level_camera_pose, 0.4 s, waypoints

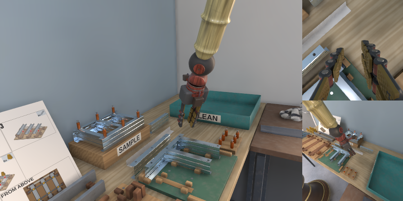R 122 340 776, -12 90 42, 96 0 28, 34. Base. Camera 431, -2 30 96, 100 7 0
R530585444488590542596500528034 B500500500

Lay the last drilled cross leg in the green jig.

R530585444487590541596501528034 B519414500
